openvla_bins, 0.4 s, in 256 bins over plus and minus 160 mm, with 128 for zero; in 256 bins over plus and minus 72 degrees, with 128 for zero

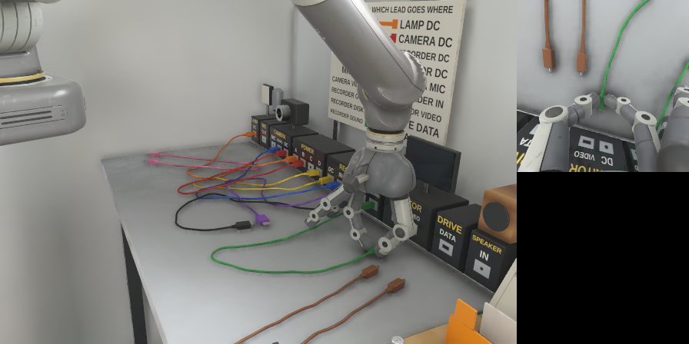R 202 124 791, -1 94 34, -68 -26 69, 6, tips 0 -18 175, 30 118 162, 0 12 177, -30 119 161. Base. Camera 1267, 0 -94 -34

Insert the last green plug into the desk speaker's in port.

129 125 127 128 128 128 0 128 128 128 128 121 133 128 128 128 128 121 133 128 128 128
